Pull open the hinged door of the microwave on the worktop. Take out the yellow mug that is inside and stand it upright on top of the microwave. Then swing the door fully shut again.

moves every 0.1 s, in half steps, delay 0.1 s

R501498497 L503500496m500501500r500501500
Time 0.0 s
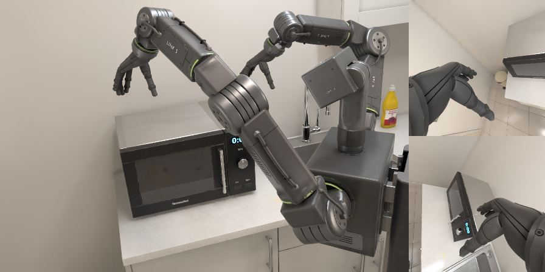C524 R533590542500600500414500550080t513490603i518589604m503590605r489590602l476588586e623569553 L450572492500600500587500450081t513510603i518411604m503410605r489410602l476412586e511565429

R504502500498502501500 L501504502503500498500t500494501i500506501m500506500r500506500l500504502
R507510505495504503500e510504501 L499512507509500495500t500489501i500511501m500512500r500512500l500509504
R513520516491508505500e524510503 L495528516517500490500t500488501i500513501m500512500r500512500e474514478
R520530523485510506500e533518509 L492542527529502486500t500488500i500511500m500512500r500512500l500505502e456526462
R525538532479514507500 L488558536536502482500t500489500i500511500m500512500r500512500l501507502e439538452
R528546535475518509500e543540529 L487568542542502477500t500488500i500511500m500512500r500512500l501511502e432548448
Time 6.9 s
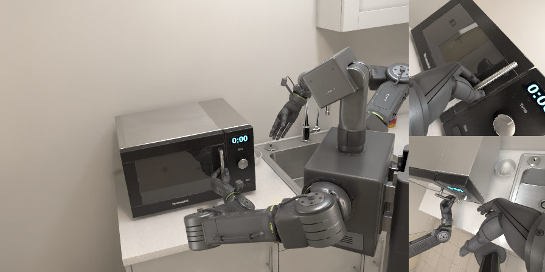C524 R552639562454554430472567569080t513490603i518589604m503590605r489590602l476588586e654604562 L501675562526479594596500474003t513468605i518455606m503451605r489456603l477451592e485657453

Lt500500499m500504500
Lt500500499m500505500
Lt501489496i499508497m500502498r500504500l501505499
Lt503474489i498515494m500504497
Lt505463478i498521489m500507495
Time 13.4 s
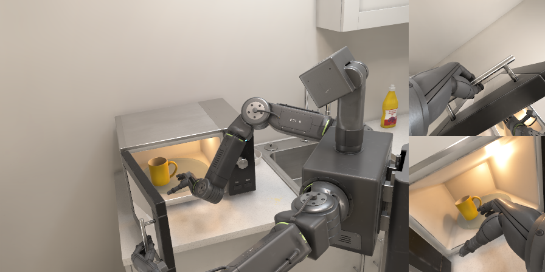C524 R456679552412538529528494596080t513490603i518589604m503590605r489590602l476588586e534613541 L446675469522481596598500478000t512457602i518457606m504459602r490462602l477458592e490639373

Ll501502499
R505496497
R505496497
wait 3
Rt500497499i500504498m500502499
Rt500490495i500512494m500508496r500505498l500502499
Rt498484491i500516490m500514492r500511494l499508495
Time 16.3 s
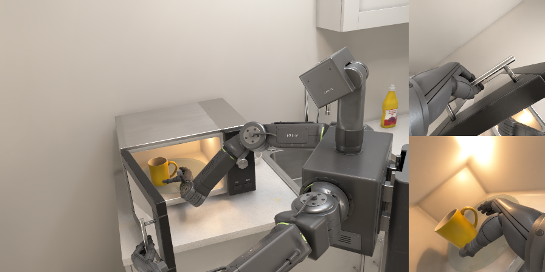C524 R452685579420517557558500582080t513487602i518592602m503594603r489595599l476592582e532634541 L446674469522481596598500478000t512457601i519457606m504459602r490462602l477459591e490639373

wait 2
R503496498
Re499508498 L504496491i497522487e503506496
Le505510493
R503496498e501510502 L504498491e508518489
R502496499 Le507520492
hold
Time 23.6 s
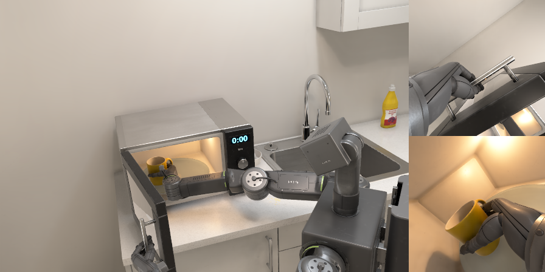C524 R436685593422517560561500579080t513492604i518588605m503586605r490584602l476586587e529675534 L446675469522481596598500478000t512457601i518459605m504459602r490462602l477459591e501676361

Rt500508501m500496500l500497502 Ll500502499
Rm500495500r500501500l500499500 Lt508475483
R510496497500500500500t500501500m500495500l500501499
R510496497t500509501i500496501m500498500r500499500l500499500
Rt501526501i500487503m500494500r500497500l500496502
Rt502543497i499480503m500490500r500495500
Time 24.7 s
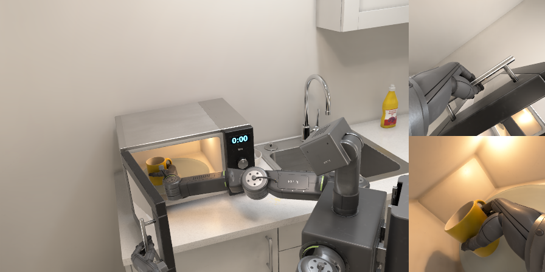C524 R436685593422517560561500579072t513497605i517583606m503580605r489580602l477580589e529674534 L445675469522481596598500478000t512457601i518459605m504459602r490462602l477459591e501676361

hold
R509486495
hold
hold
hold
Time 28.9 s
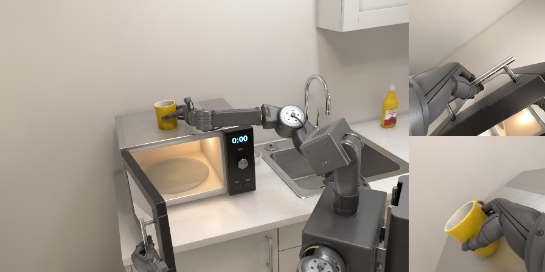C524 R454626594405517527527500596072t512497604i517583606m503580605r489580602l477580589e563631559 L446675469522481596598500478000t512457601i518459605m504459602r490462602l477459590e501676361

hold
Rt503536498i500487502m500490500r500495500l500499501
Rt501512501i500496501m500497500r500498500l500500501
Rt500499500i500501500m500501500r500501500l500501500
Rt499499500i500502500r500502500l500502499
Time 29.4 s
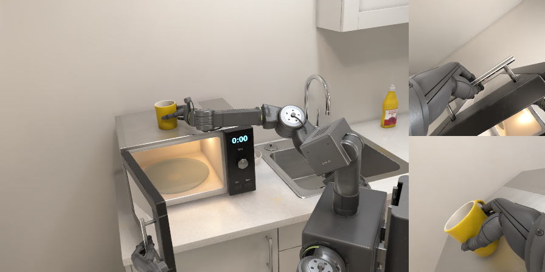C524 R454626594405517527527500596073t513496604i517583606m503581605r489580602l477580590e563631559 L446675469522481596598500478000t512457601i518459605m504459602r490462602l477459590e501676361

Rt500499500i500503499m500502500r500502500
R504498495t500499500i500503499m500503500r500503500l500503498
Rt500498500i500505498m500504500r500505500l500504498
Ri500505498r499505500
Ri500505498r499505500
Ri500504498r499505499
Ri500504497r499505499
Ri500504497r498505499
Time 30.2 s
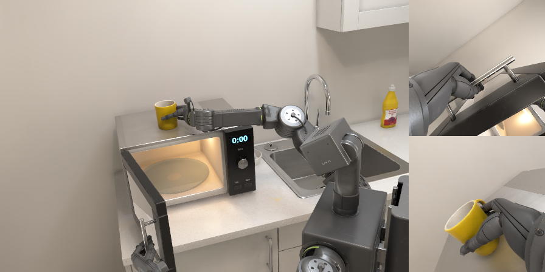C524 R454626594405517527527500596080t512492604i517588605m503586605r490584603l477583588e563631559 L446675469522481596598500478000t512457601i518459605m504459602r490462602l477459590e501676361

Ri500504497r498505499
Ri500504496r498505499
Ri501505496
Ri500501499r498504499 Ll500501500
R507498496t500499500i500498502m500502500r498506499l500502499
R522498490t500498499i500496503m500504500r498508498l500504498
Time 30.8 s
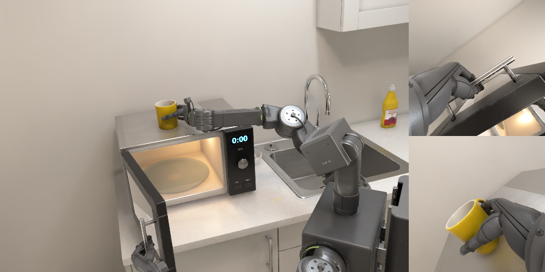C524 R454626594405517527527500596080t512492604i517593601m503586605r490586603l477583588e563631559 L446675469522481596598500478000t512457601i518458605m504459602r490462602l477459591e501676361

R540498482t500497499i500498501m500505499r498510497l500505497 L507498492l500502499
R567496472m500504499r498509497l499505497 L521498500500502500500
R587494463t501498499i501501500r498509497 L541498512500506500500
R599486456501500502500m500501500r500501500l499503498 L569498530500512500500
R606476453503498501500i500501500r501496501e591472520 L595498548500516500500l500501500
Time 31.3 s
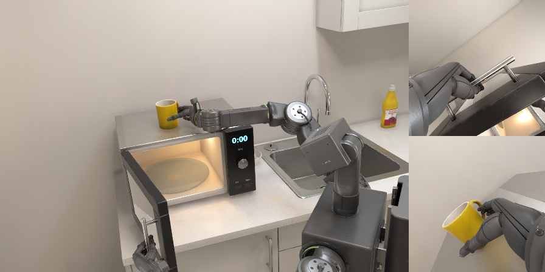C524 R461626591405517527528500596080t512489603i517591603m503592604r488597600l477588586e571628562 L447675470523481596597500477000t512457601i518459605m504459602r490462602l477460590e501676361

R610456451505494502500m500499500e597472515 L614498565500520500500
R613440451507492501500t500499500r501497501e602472510 L625500577500522500500t509475483
R611428452509490500500 L626500588500520500500
R606428455509490500500 L624500596500518500500l500500501
R588436461507492501500 L619500603500516500500t506472480i497520489r501505497e431472577
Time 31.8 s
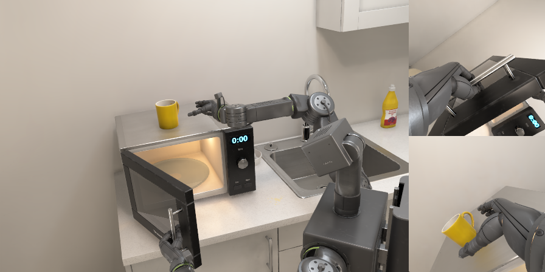C524 R482618581404515525524497597080t513487602i517592603m503592604r489593601l476588586e589623565 L467674481534481592594500466000t512457601i518460605m504459602r489461603l477460590e498676364

R568452469507494501500 L612502612500514500500r502508496e418460605
R542470481 L604502621501512497500r502510495
L597502629501510497500r502510495l500501500
R509494500 L586502635t507469479m500505498r501503499
L576502638t507468477r499496503e438464685
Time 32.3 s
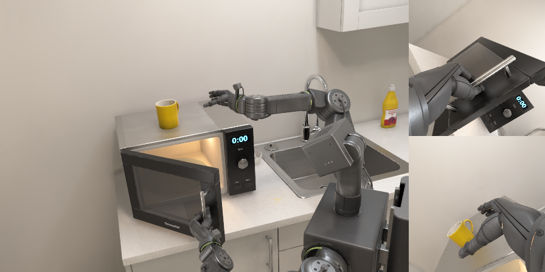C524 R494609575403514522521493598080t513487602i517592603m503592604r489593601l476588585e600622565 L488674502540481589591501459000t512458602i518461605m504460602r490465599l477460592e483669383

L565500642502500499500m501505498r499495503e454470690
L554500646503496498500t508468477e472478694
R500500500 L544500649503492498500m501505498e490486688
L533500651503490498500e507496681
L522500648503488498500m501506497e520504667
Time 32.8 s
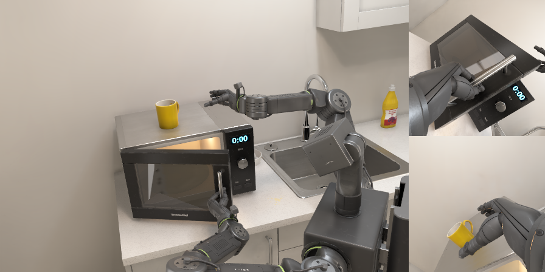C524 R495609576403514522521493598080t513487602i517592603m503592604r489593601l476588585e600622565 L501675529540480590591501459000t512457601i518461604m503460602r490463601l477461592e474663419

L512500642503486498500i497520488e530508653
L503500626503484498500
L497498609502484499500e532522603
L493498586502486499500t506470478e525538578
L490498569502488499500
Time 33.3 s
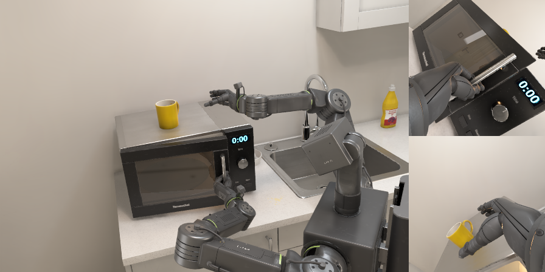C524 R495609576403514522521493598080t513487602i517592603m503592604r489593601l476588585e601622566 L504675556531479593595501468000t513455601i519460605m505460603r490461602l477461592e479664448

L492496552r501504498
L494496542502494499500t505471478l501501500e515528535
L497496531t505472480i496521488l500501500
L497498527
L498498508502500499500
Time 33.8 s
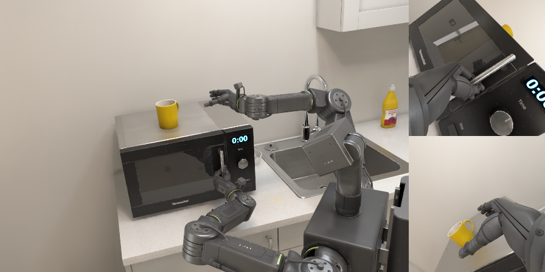C524 R494609575403514522521493598080t513487602i517592603m503592604r489593601l476588585e601622565 L503675566526479594596501474000t513456601i519460605m505460603r490464600l477461592e482669457

Lt505471479
hold
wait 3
R500502504
R499504507
hold
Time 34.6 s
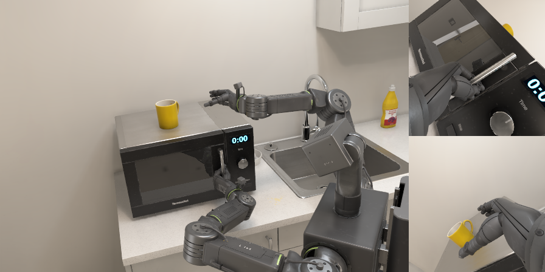C524 R494609575403514522521493598080t513487602i517592603m503592604r489593601l476588585e601622566 L503675566525479594597501474000t514456601i519460605m505461602r490464600l477461592e482670457

hold
hold
L500498509
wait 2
L495498491
L489498476t503477486i496516492m499504498
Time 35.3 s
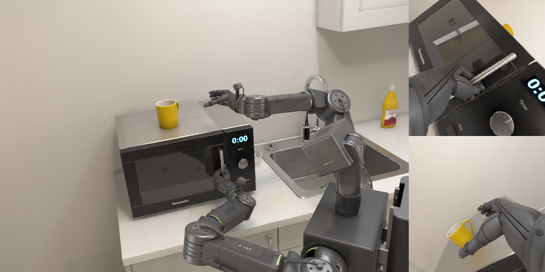C524 R494609576403514522521493598080t513487602i517592603m503592604r489593601l476588585e601622566 L503675566525479594597501474000t514456601i519460605m505461602r490464600l477461592e482670457

L490496474t501492496i498506498m500501499
R501498497 L491496475t500501500i499500500m500499500r500499500l500499500
Lt501502500i500499500r500498500l500498500
Lt501502500i500499500m501498500r500497500
Lt501502500i500499500m501497500r500497500l500498500
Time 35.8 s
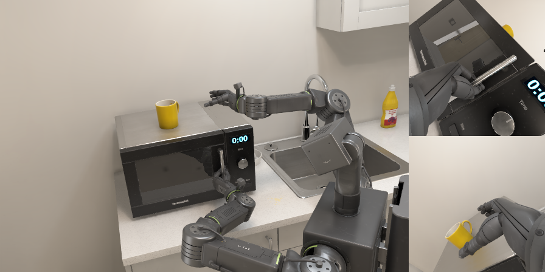C524 R494610577403514521521493598080t513487602i517592603m503592604r489593601l476588585e601622566 L503675565526479594596501474000t513457602i519458606m504460602r490463600l477460592e481670454

L491496489t500507501i500494500m501492501r499492501l500494500
L493496492t499519502i500486500m500485503r499486502l499482500
Lt499530502i500480501m500481504r500485502l500478499
Lt498534501i499481500m499481503r500479501l499481500
Lt499517501i498489500m498486501l500489500
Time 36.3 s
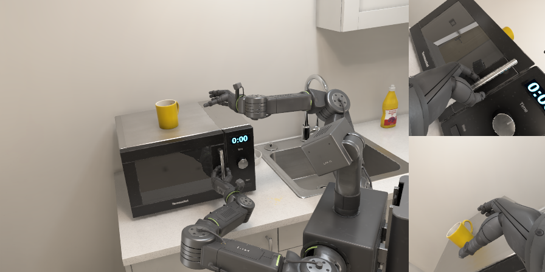C524 R494610576403514521521493598080t513487602i517592603m503592604r489593601l476588585e601622566 L502675563526479594597500474023t513478603i520441606m505444605r490448602l477440592e481670453

R503498498 L501498497t500505500i499495499m499492500l500494500
L498498497t501497501i498497499m499494501r500495500
L492498482i499498500m499495501r500496501
R499500498 L486498462t500499501i499498500m499493501r500494501l500499500e486492467
L478498432i500499500e478488439
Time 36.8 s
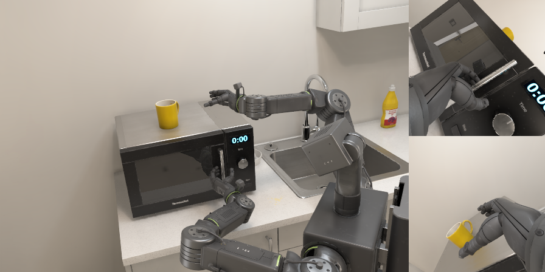C524 R494610577403514522521493598080t513487602i517592603m503592604r489593601l476588585e601622566 L502675562526479594597500474042t513488604i517433605m503434605r490434602l477432592e480670453

Re500498500 L475498406t500502500i500498500m500497500r500497500l500497500
L472498387t500503500
L471496381i500497500r500499500l500497500
L473498394t500502500
L479498416
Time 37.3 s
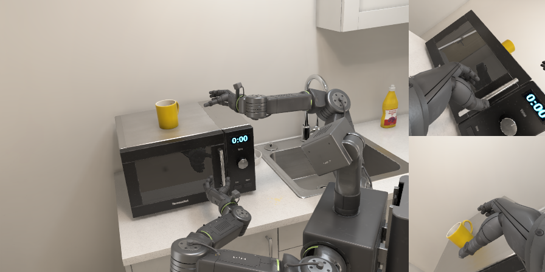C524 R494610576403514521521493598080t513487602i517592603m503592604r489593601l476588585e601622566 L497675544525479594597500474048t513491605i517431605m503430605r490430602l477428592e475668437

L487498448
hold
hold
hold
hold
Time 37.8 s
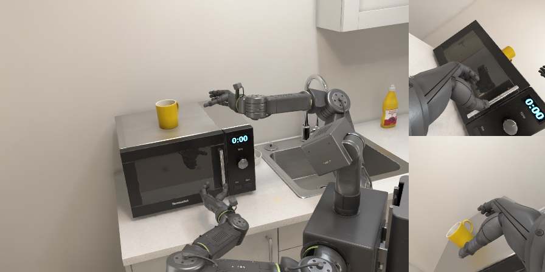C524 R494610577403514521521493598080t513487602i517592603m503592604r489593601l476588585e601622566 L494675536526478594596500474049t512491605i517430605m503430605r490430602l477427592e473669426

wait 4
L503500496
hold
hold
L501498497
hold
hold
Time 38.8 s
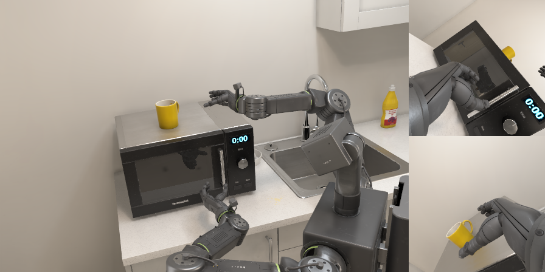C524 R494610576403514521521493598080t513487602i517592603m503592604r489593601l476588585e601622566 L494675536526478594596500474049t512491605i517430605m503430605r490430602l477427592e473669426

hold
hold
hold
hold
hold
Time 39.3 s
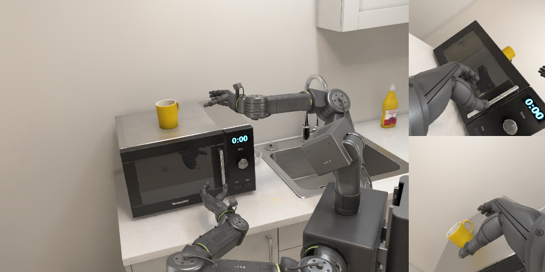C524 R494610577403514521521493598080t513487602i517592603m503592604r489593601l476588585e601622566 L494675536526478594596500474049t512491605i517430605m503430605r490430602l477427592e473669426

done
